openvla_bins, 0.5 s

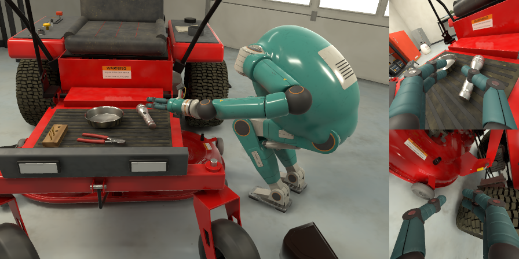R 219 -99 1957, -83 38 40, -37 -92 11, 30, tips 0 -24 145, 12 23 147, -12 22 146. L -157 -99 1315, -85 -13 51, 51 4 86, 27, tips 0 23 146, 12 -22 147, -12 -22 146. Base. Camera 1086, 5 -89 -46

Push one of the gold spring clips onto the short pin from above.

128 128 128 128 128 128 60 128 128 128 128 128 128 128 128 128 47 139 86 133 87 79 55 128 128 128 128 128 128 128 128 128 128 128 128
